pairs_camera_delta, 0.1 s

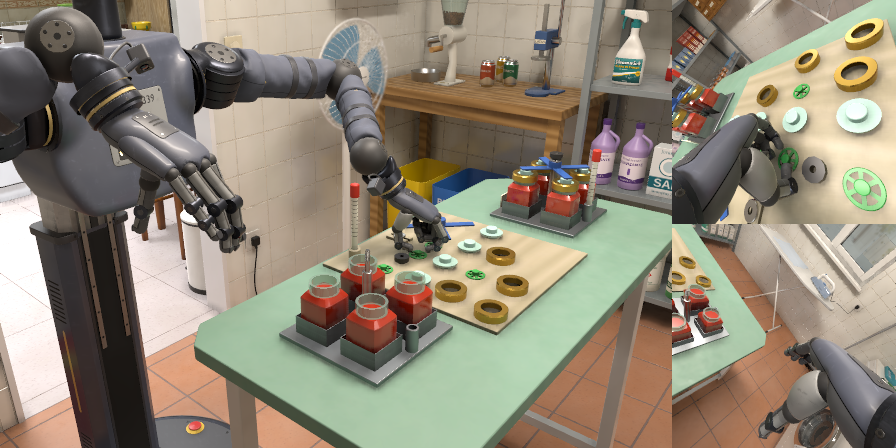R -164 5 681, 1 92 39, 96 9 -26, 96, tips 15 -12 123, 21 106 124, 4 106 125, -13 107 122, -28 104 102. L 167 58 1247, 1 92 39, -99 -3 10, 12, tips 17 -28 107, 17 -66 108, 6 -44 74, -10 -40 66, -21 -39 60. Base. Camera 557, -1 -92 -39

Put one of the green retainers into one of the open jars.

R: position x=+0 y=+0 z=+0 | L: position x=+0 y=+4 z=+3 rotation rx=+0.0 ry=+0.0 rz=-0.1 grip=-6 thumb thumb_x=+0 thumb_y=-5 thumb_z=+0 index index_x=+1 index_y=+5 index_z=+0 middle middle_x=+0 middle_y=+0 middle_z=-1 ring ring_x=+0 ring_y=+0 ring_z=+0 little little_x=+0 little_y=+1 little_z=-1 | base forward=+0 left=+0 turn_left=+0.0
